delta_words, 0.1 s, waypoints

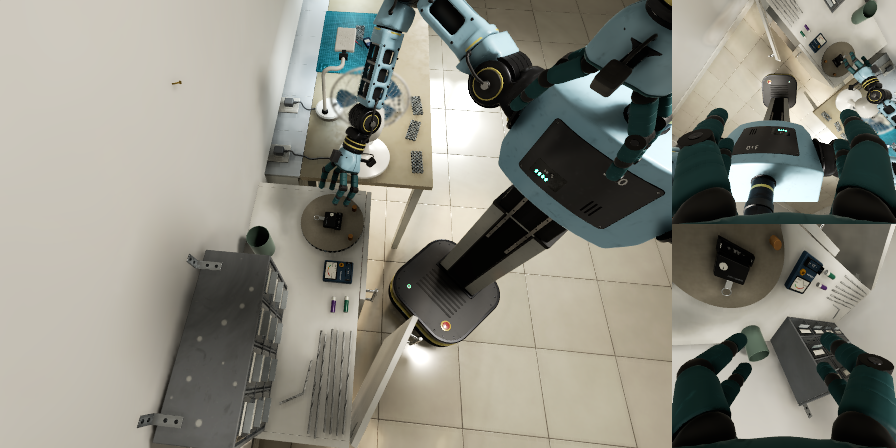R -10 828 483, -37 74 -57, 44 -40 -80, 75, tips 19 -46 131, 19 45 131, -19 45 131, -19 -46 131. L 279 306 268, 0 100 0, -64 0 77, 112, tips 19 66 131, 19 -66 131, -19 -66 131, -19 66 131. Camera 1856, -1 91 42, 100 1 0

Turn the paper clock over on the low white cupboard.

R right 5 down 84 away 3 tipaway 10 cw 13 tipright 1 open 1t500500500i500500500m500500500r500500500 L right 1 near 1 tipaway 0
